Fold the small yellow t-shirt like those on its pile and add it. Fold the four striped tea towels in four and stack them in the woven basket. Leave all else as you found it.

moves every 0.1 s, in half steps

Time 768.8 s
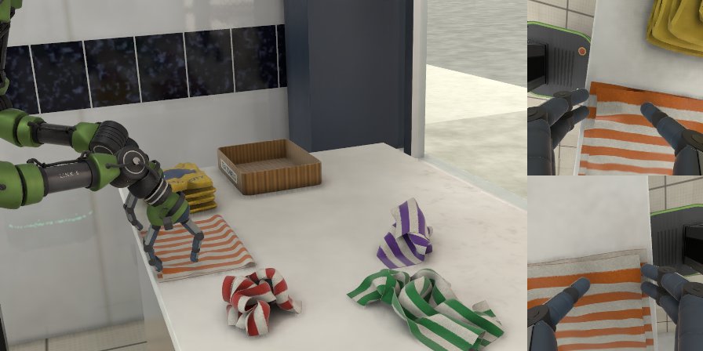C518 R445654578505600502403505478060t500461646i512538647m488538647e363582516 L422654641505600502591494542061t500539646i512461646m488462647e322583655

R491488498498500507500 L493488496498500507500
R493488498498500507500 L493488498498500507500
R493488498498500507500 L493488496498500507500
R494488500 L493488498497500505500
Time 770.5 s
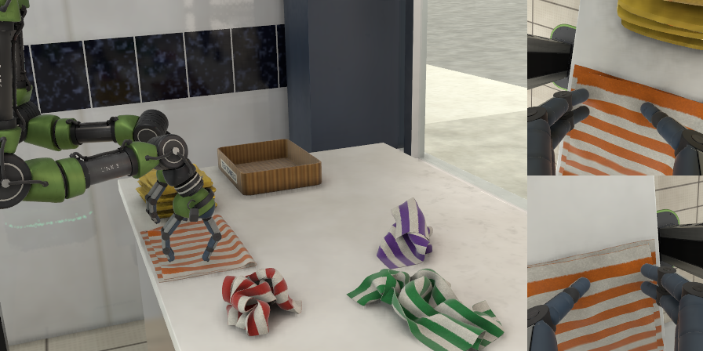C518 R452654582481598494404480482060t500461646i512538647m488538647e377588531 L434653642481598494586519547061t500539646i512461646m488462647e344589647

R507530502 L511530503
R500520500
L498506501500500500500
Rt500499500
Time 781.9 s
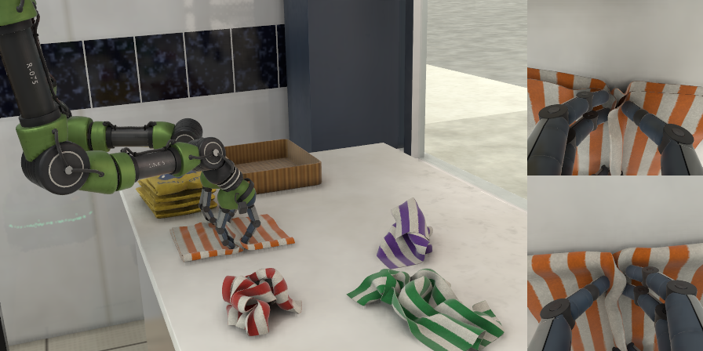C518 R477659611497600505405499469013t500485646i512520647m488511648e397589548 L465659646500600494595502530011t500517645i512485646m488491647e363589645

Rt500501499i500494500 Li500505500m500506500
Ri500494500 L498504501i500505500m500506500
R498506499t500509497i500494498m500491497 Li500505500m500506499
Rt500518492i500488495m500485493 Li500505500m500505499
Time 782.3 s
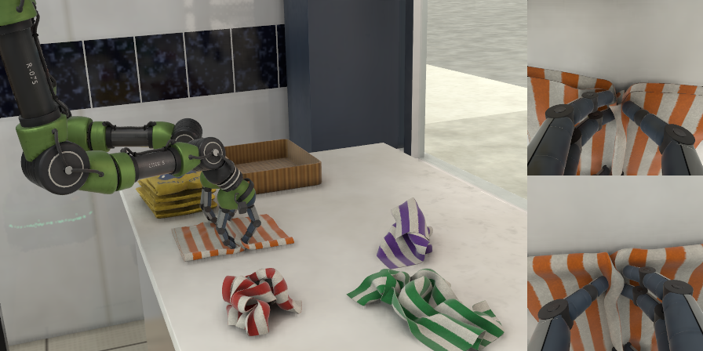C518 R477659611497600505405499469011t500485646i512517647m488510647e397589548 L465659646500600494595502530007t500517645i512491646m488496647e363589645

Rt500525487i500482492m500479490 Li500505500
L498506501i500505500
R497504497 Li500505500
Ri500490496 L496504501i500505500
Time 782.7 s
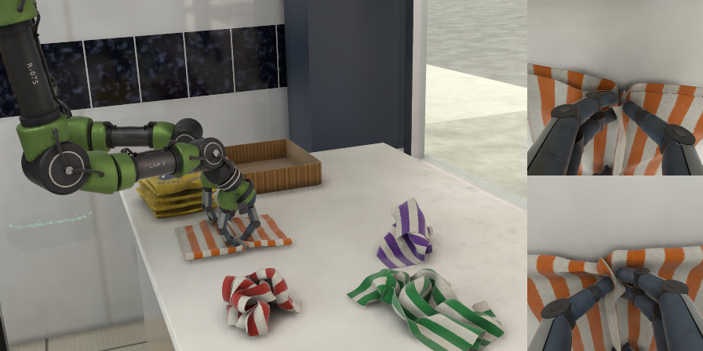C518 R477659611497600505405499469000t500491643i512509643m488507646e397589548 L465659646500600494595502530005t500518646i512494647m488498647e363589645

R497506497 Lt500497499i500503499m500503499
Lt500487495i500509495m500510495
Lt500478490i500516491m500516491
Lt500475488i500518490m500518490
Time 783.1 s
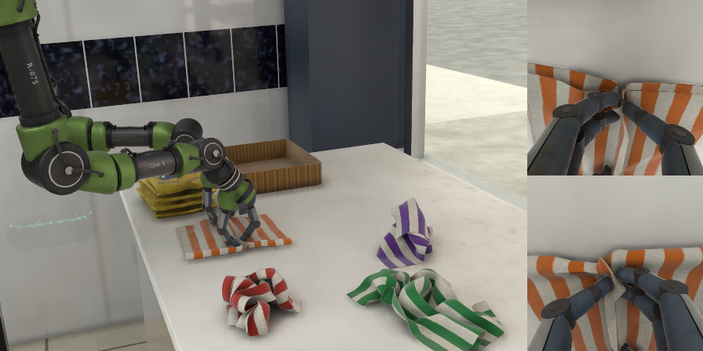C518 R477659611497600505405499469000t500491643i512509644m488507646e397589547 L465659646500600494595502530000t500515644i512496646m488500646e363589645

R497508497 Lt500477489
L496506501
R497506497
hold
hold
hold
hold
hold
hold
R497508497
hold
R497506497
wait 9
R497508497
L496504501
R497506497
hold
hold
R497488497 L498488501
R497470497 L498472501502498499500
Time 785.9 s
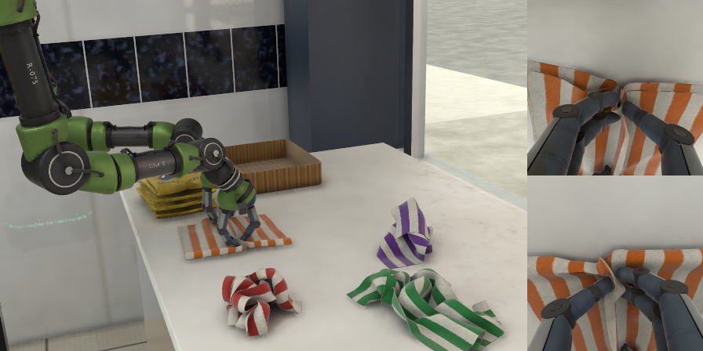C518 R477659611497600505405499469000t500491643i512509644m488507646e397589547 L465658646500600494595502530000t500515644i512496646m488501646e363589645

R498452499 L498456501
R498440501498500499500 L498446499
R496438499 L498442499502500499500
R496438499499500498500 L498440499502500499500
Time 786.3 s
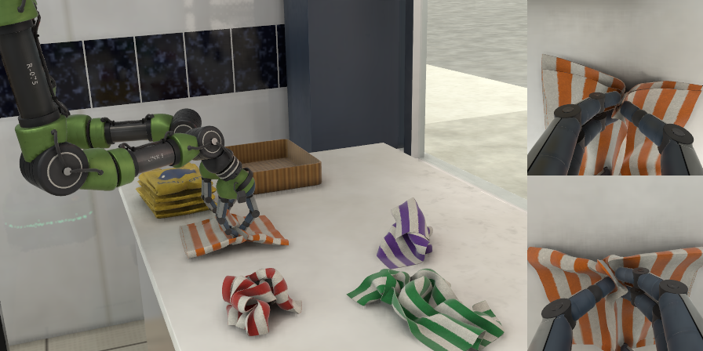C518 R477651611498600504405499469000t500492643i512509643m488507646e396589547 L465651646501600495595501531000t500513644i512498646m488500646e361589645

R496438499 L499440498501500498500
R498438499501502498500 L499438498501498498500
R498438499 L499438498501498498500
R498440499501502498500 L498438499501498498500
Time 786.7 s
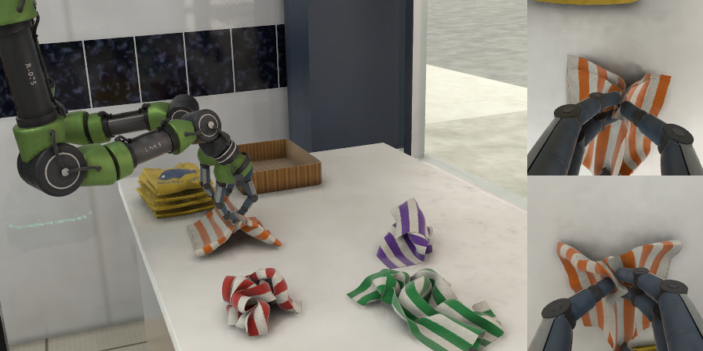C518 R477642611499600505405500470000t500492643i512509643m488507646e395589546 L465642646502600495595500531000t500513644i512498646m488500646e361589645

R498440501 L498438499
R498438501501500496500 L498438499501500498500
R498438501 L498438501501500496500
R498438499501502496500 L500438500
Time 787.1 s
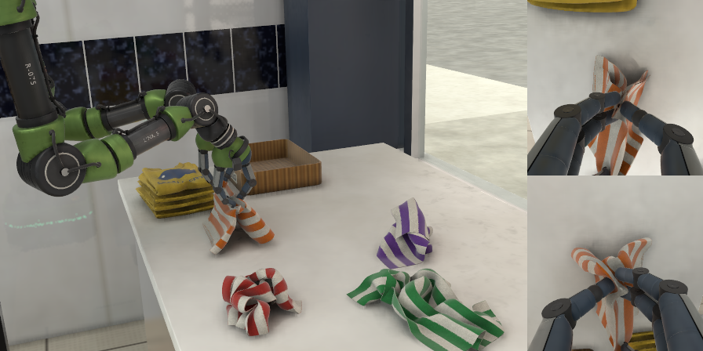C518 R477632611501600505405502470000t500492643i512509643m488507646e395589546 L465632646504600496595498532000t500513644i512498646m488500646e361589645

R499438498 L500438500501498496500
R499438498501502498500 L498438499
R499438498 L498438499501498498500
R498442499501500498500 L498442499
